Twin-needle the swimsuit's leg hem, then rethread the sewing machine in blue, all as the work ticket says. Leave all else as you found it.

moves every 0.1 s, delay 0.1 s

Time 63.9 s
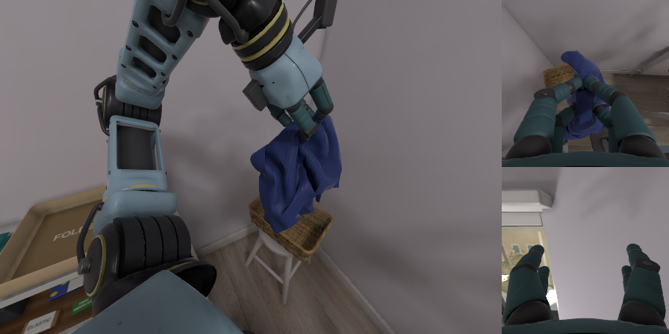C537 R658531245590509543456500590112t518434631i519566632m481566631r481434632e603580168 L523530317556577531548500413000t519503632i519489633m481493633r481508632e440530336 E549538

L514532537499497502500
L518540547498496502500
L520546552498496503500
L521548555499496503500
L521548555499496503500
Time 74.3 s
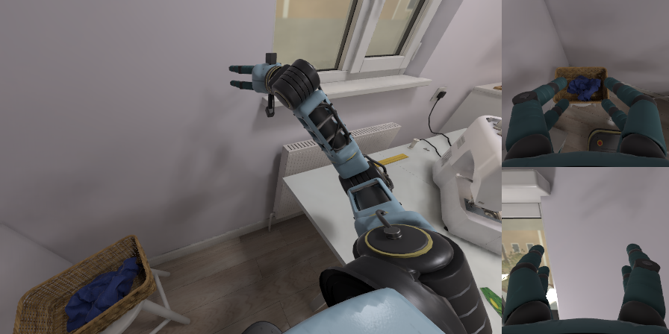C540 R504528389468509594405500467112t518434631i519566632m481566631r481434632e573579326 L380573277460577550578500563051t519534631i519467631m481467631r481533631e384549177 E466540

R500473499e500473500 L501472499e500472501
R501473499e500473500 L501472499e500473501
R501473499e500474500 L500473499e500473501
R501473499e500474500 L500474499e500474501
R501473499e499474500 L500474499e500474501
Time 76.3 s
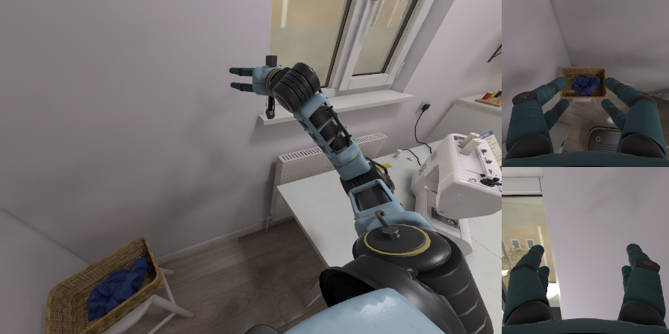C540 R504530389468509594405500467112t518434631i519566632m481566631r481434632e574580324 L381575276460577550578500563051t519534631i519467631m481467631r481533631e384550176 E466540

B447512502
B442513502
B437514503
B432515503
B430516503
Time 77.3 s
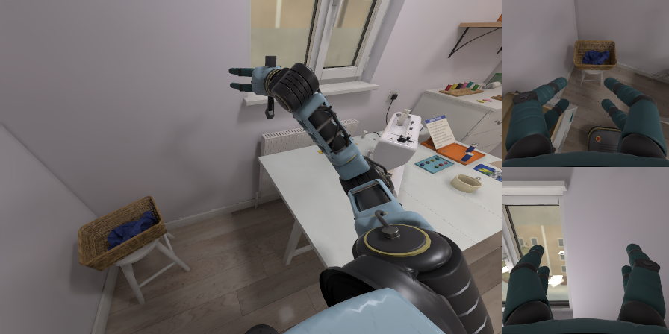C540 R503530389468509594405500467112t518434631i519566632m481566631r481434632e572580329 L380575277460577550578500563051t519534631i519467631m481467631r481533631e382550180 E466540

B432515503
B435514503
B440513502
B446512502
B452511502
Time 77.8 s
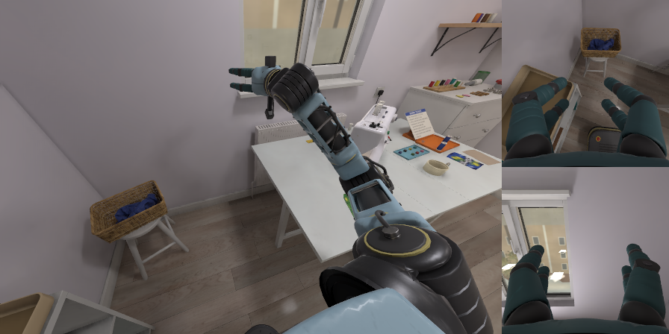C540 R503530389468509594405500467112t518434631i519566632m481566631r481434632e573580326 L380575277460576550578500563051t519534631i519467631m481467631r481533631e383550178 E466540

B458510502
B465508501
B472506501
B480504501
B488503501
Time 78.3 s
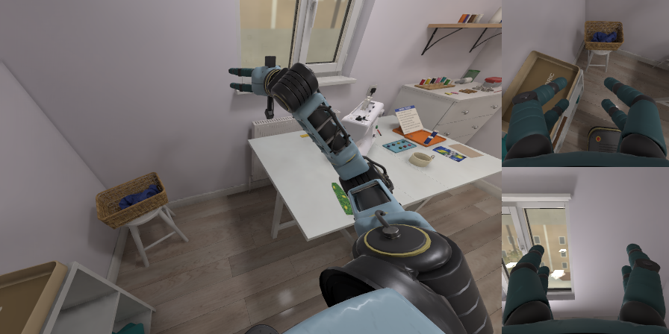C539 R503530389468509594405500467112t518434631i519566632m481566631r481434632e573580326 L380575277460576550578500563051t519534631i519467631m481467631r481533631e383550178 E466540

hold
B499497500
B497492501
B494487502
B491483502
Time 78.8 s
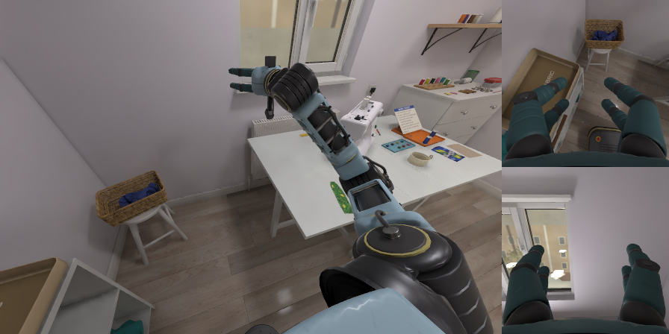C540 R504531389468510594405501467112t518434631i519566632m481566631r481434632e575580325 L381575277460577550578500563051t519534631i519467631m481467631r481533631e385550176 E466540

B489479503
B487474504
B485470505
B483466505
B481462505
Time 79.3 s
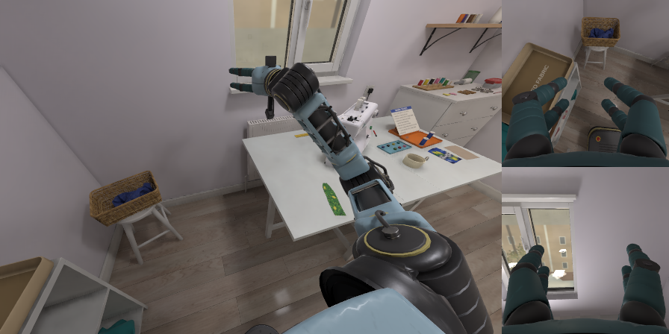C540 R503530389468509594405501467112t518434631i519566632m481566631r481434632e572580325 L380575277460577550578500563051t519534631i519467631m481467631r481533631e382550177 E466540

B479458506
B477454507
B475451507
R502500500 B474447507
B472444508
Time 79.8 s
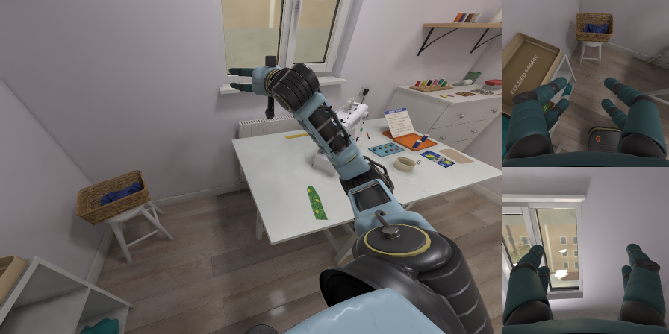C540 R503530389468509594405501467112t518434631i519566632m481566631r481434632e571580325 L380575277460577550578500563051t519534631i519467631m481467631r481533631e381550177 E466540

B471442509
B470440509
B469437509
B468434510
B467433510
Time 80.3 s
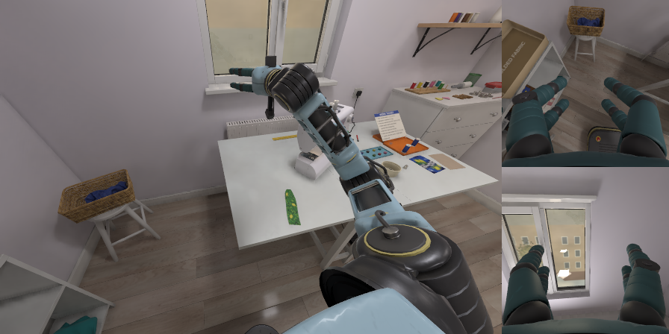C540 R504530389468509594405501467112t518434631i519566632m481566631r481434632e574580325 L380575277460577550578500563051t519534631i519467631m481467631r481533631e384550177 E466540

B466432510
B465431510
B465429510
B465429510
B465429510
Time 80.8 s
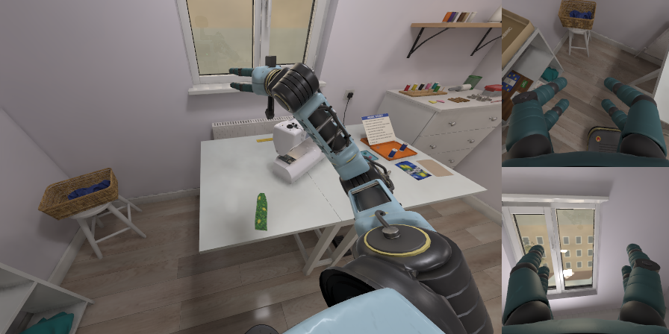C540 R503530389468509594405501467112t518434631i519566632m481566631r481434632e574580325 L380575277460577550578500563051t519534631i519467631m481467631r481533631e384550177 E466540

B465429511
B465429511
B465430510
B466432509
B467433510
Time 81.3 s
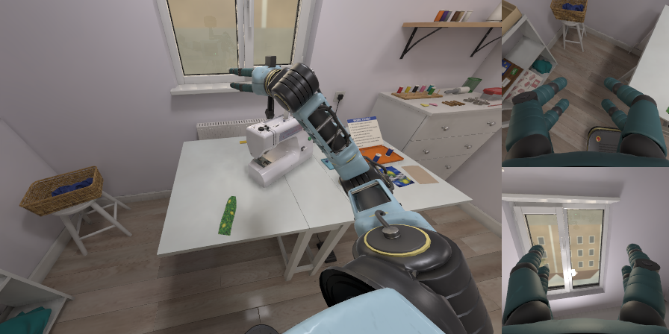C540 R503530389468509594405500467112t518434631i519566632m481566631r481434632e573580325 L380575277460577550578500563051t519534631i519467631m481467631r481533631e383550177 E466540

B467434510
B468436510
B469438509
B471440509
B472443508
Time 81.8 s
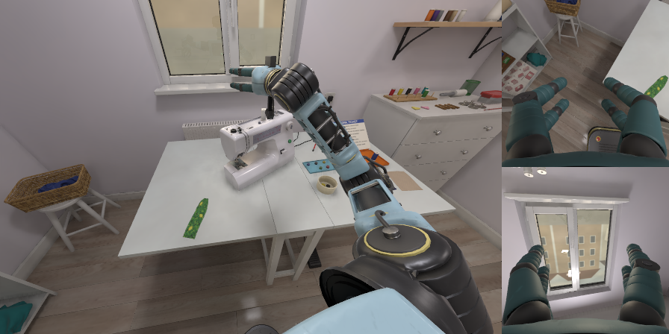C540 R503530389468509594405500467112t518434631i519566632m481566631r481434632e573580325 L380575277460577550578500563051t519534631i519467631m481467631r481533631e383550177 E466540

B473446508
B474450507
B476453507
B479457506
B481460506
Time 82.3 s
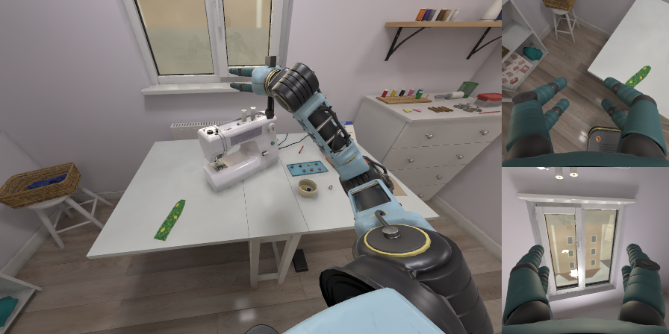C540 R503530389468509594405500467112t518434631i519566632m481566631r481434632e573580325 L380575277460577550578500563051t519534631i519467631m481467631r481533631e383550177 E466540

B482464505
B484468505
B486472504
B488477503
B490481503
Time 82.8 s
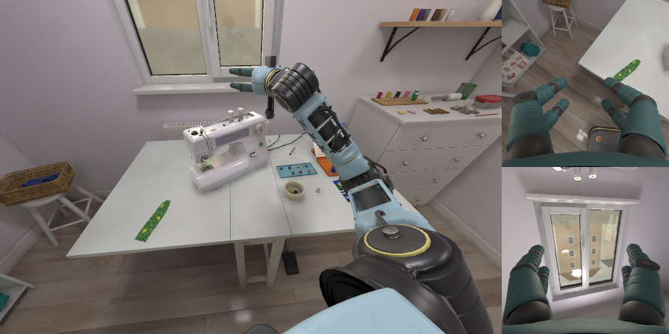C540 R503530389468509594405500467112t518434631i519566632m481566631r481434632e573580325 L380575277460577550578500563051t519534631i519467631m481467631r481533631e383550177 E466540

B493486502
B495490502
hold
hold
hold
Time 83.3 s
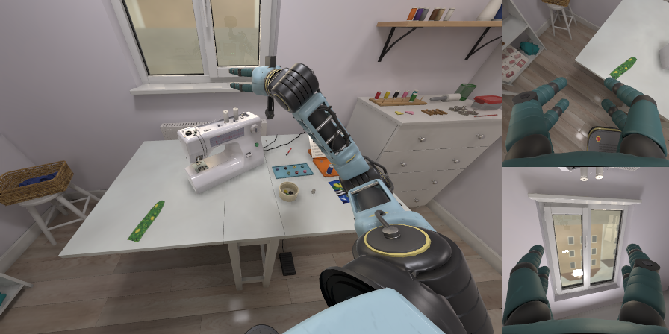C540 R503531389468509594405500467112t518434631i519566632m481566631r481434632e573580325 L380575277460577550578500563051t519534631i519467631m481467631r481533631e383550177 E466540

hold
hold
hold
B501499500
B506493500
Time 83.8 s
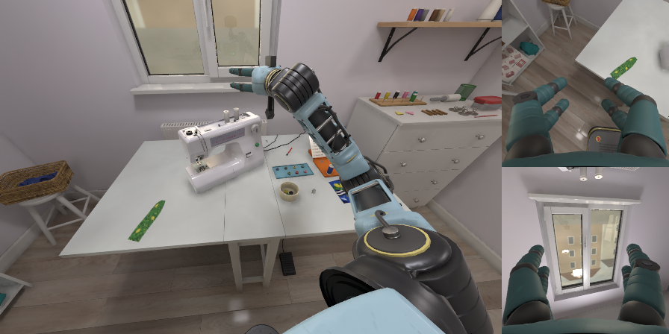C540 R503530389468509594405500467112t518434631i519566632m481566631r481434632e573580325 L380575277460577550578500563051t519534631i519467631m481467631r481533631e384550177 E466540

B516482499
B526470498
B534460497
B538455497
B539455497
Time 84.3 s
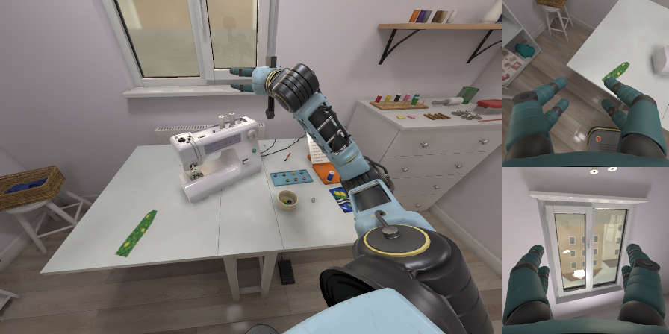C540 R504530390468509594405500467112t518434631i519566632m481566631r481434632e573580323 L381575277460577550578500563051t519534631i519467631m481467631r481533631e383550175 E466540

B536459498
B530466498
B521476499
B510488499
hold
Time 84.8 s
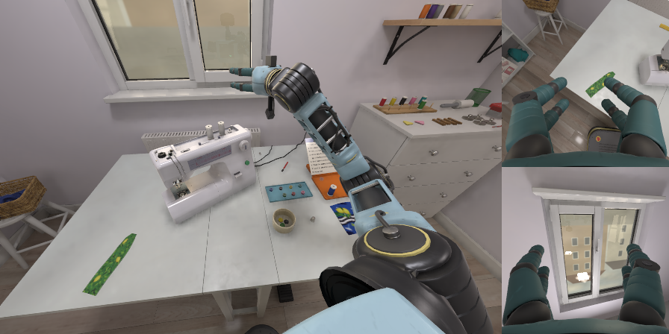C540 R503531389468510594405500467112t518434631i519566632m481566631r481434632e573579322 L380575276460577550578500563051t519534631i519467631m481467631r481533631e383550174 E466540

hold
hold
hold
hold
hold
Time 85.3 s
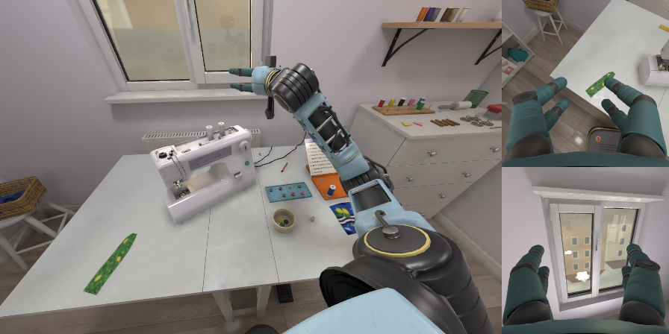C540 R503531389468510594405500467112t518434631i519566632m481566631r481434632e573580325 L380575277460577550578500563051t519534631i519467631m481467631r481533631e384550177 E466540

hold
hold
hold
hold
hold
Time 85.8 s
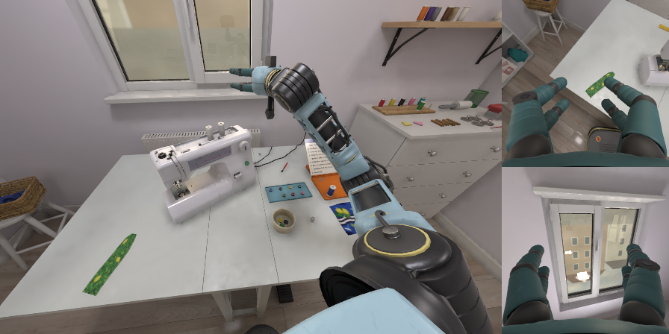C540 R503530389468509594405500467112t518434631i519566632m481566631r481434632e573580325 L380575277460577550578500563051t519534631i519467631m481467631r481533631e384550177 E466540

R494511495497499498500
R487523489495497496500
R477539483491495494500
R471549479489494492500
R467555477487493491500
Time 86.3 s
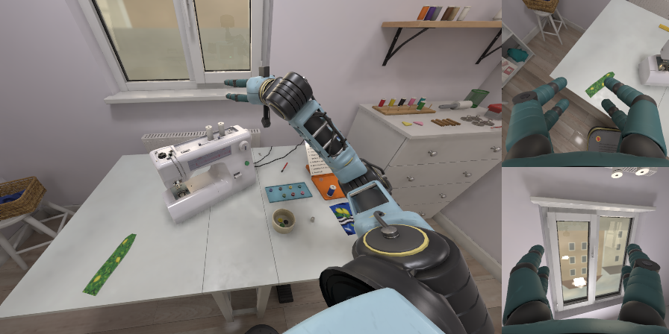C540 R498539386465517592407502464112t518434631i519566632m481566631r481434632e573581325 L380575277460577550578500563051t519534631i519467631m481467631r481533631e384550177 E466540

R465557476487492491500
R465558477486492491500
R465557477486491491500
R465558476486491491500
R465558476487491491500
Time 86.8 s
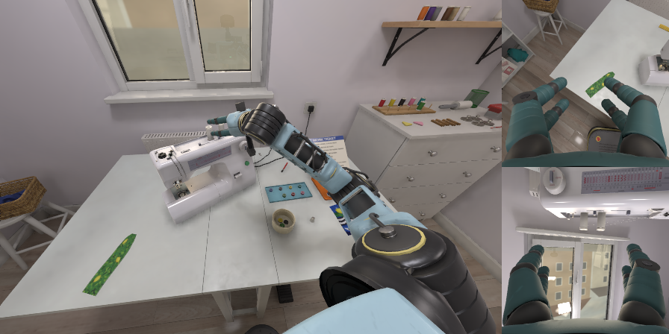C540 R482566376458541581413506452112t518434631i519566632m481566631r481434632e567588324 L380575277460577550578500563051t519534631i519467631m481467631r481533631e384550177 E466540

R466558476487491492500
R466558477487491492500
R465558477486491492500
R465558477486490492500
R465558476487490492500
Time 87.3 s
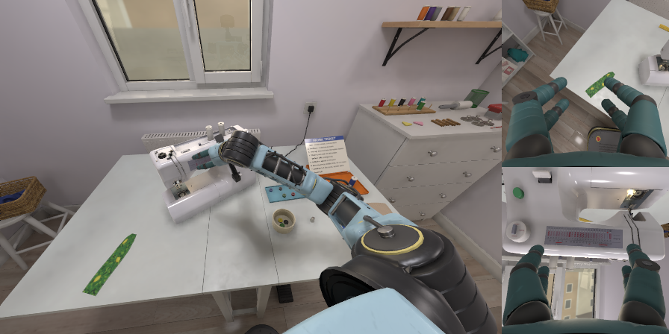C540 R467591366455560566420506440112t518434631i519566632m481566631r481434632e558595323 L380575277460577550578500563051t519534631i519467631m481467631r481533631e384550177 E466540

R466557476487490492500
R466557476487490493500
R466556477487490493500
R470550480488491494500
R475541484491492495500
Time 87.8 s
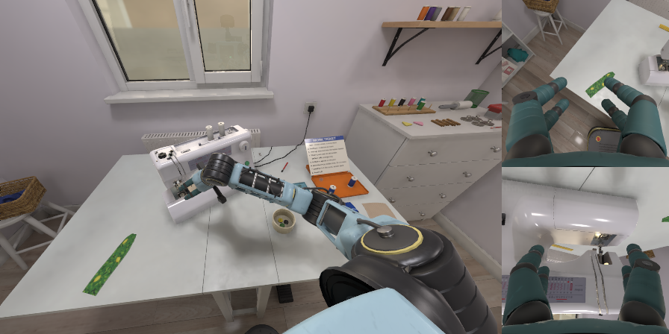C540 R452615356454575547430502429112t518434631i519566632m481566631r481434632e548600320 L380575277460577550578500563051t519534631i519467631m481467631r481533631e384550177 E466540

R485525490494495497500
R493512494
hold
hold
hold
hold
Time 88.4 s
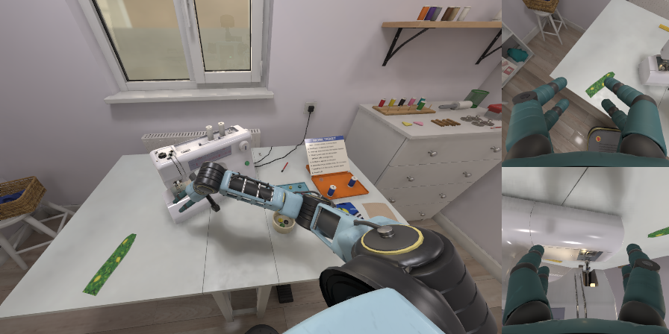C540 R448622354454579541433500426112t518434631i519566632m481566631r481434632e545602319 L380575277460577550578500563051t519534631i519467631m481467631r481533631e384550177 E466540

hold
hold
R502500500
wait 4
R501499500
hold
hold
hold
Rt500505500i500505497m500498499r500501499
Rt500515501i500516491m500495500r500504500
Rt500531503i500523486m500479505r500515504
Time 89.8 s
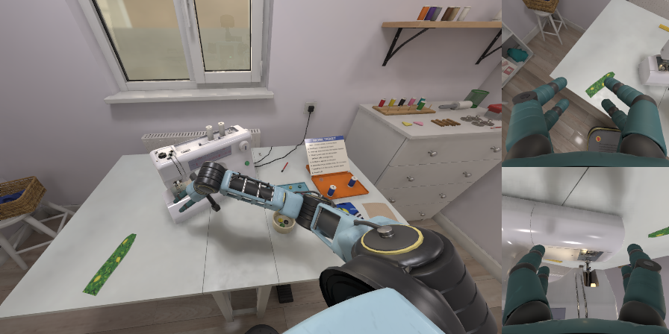C540 R448622354455579541433500426112t518437631i519569630m481564631r481435631e545601319 L380575277460577550578500563051t519534631i519467631m481467631r481533631e384550177 E466540

Rt500542501i500520487m500475505r500518504
Rt500543494i500513490m500475503r500516502
Rt500541486i500506495m500474501r500511501
Rt500537479m500475498r500510499
Rt500530478m500476496r500509499
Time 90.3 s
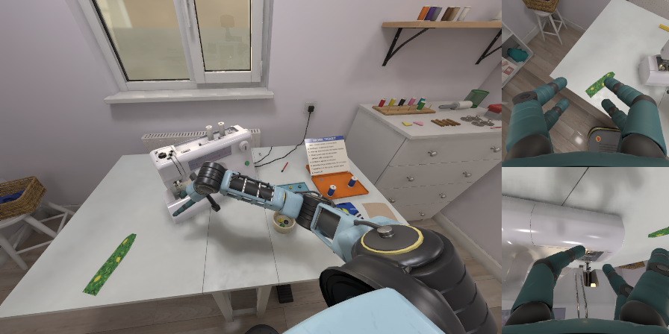C540 R448622354454579541433500426071t518505621i519592615m481527636r481456635e545601319 L380575277460577550578500563051t519534631i519467631m481467631r481533631e384550177 E466540

Rt500520483m500482496r500508499
Rm500489497r500508498
Rm500495498r500508498
Rr500507498
Rr500504498
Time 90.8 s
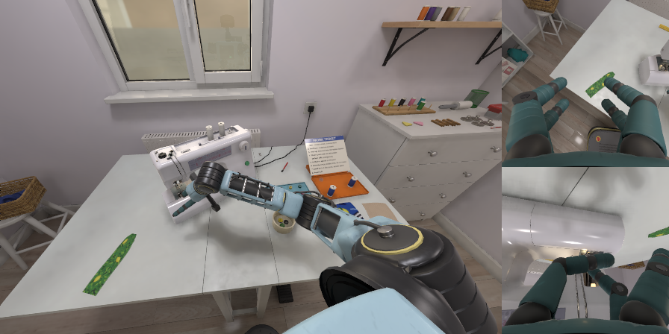C540 R448622354454579541433500426052t518525604i519592615m481510631r481468632e545601319 L380575277460577550578500563051t519534631i519467631m481467631r481533631e384550177 E466540

hold
R499502502
R495505507500499500500
R491509513500498501500
R486513518500498501500
R484516521500497501500
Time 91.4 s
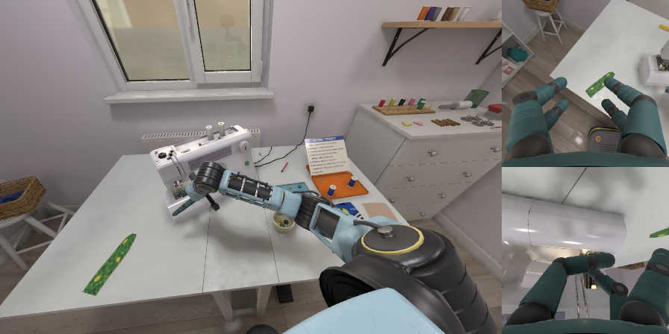C540 R446624357454579540434500425052t518525604i519592615m481510631r481470631e543601319 L380575277460577550578500563051t519534631i519467631m481467631r481533631e384550177 E466540

R482517523500497500500
R482517521500497500500
R484516520
R488515516
R492513512
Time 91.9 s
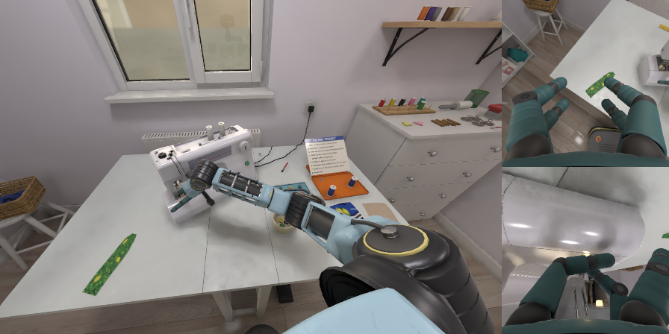C540 R439631366453579538437500423052t518525604i519592615m481510631r481470631e536600319 L380575277460577550578500563051t519534631i519467631m481467631r481533631e384550177 E466540

R496511507
R498509503
R502506502
R506503503
R509502505
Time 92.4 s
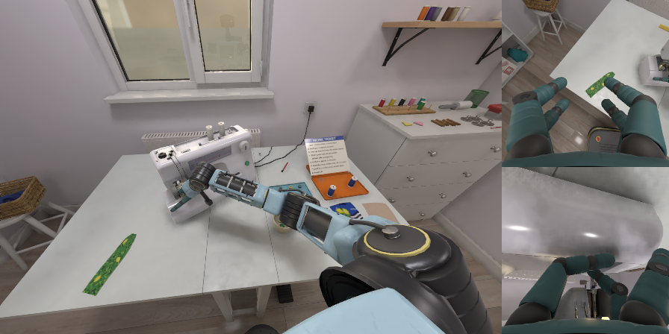C540 R437635369452579539437500423052t518525604i519592615m481510631r481470631e534600319 L380575277460577550578500563051t519534631i519467631m481467631r481533631e384550177 E466540

R511501507
R511501507500500500500m500497499
R512502508m500491497
R513502508m500485495
R513502508500500499500m500480493
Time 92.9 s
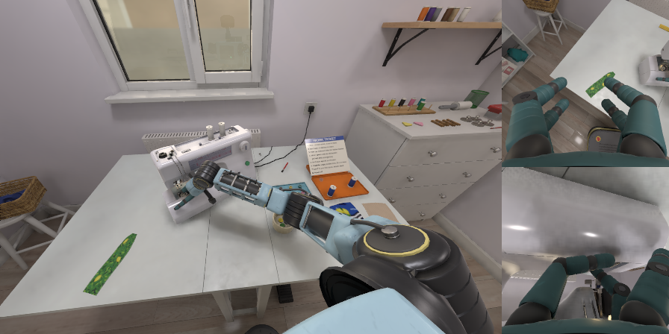C540 R440635371451578539437499422052t518525604i519592615m481517633r481470631e538600320 L380575277460577550578500563051t519534631i519467631m481467631r481533631e384550177 E466540

R512502508m500479492
hold
hold
hold
hold
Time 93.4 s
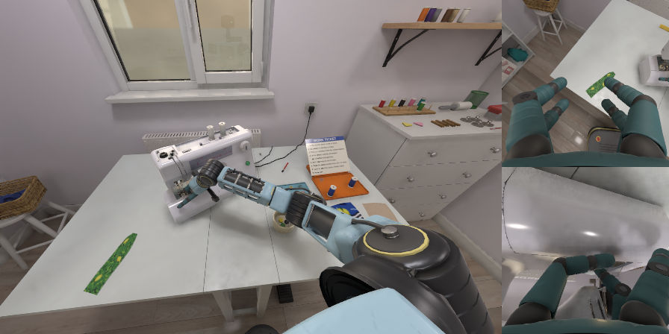C540 R442635373450578538438499422052t518525604i519592615m481521635r481470631e539600321 L381575277460577550578499563051t519534631i519467631m481467631r481533631e385550178 E466540

hold
R505502501
R503499499
R503494497
R506489496500502499500
R512483499503505502500
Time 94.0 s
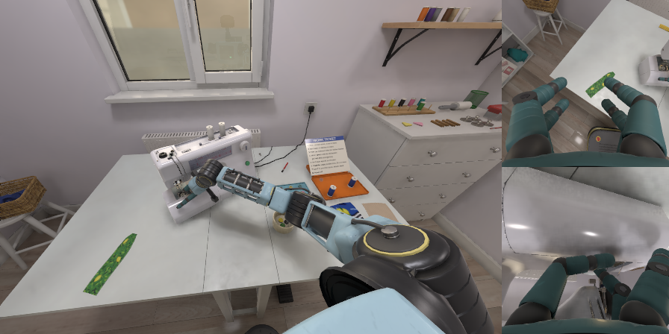C540 R441634371451579538438499422052t518525604i519592615m481519635r481470631e539600320 L381575277460577550578500563051t519534631i519467631m481467631r481533631e385550177 E466540

R519479504505510504500
R518484508508514507500
R517488511509517508500
R514491513510518509500
R514493513510518509500
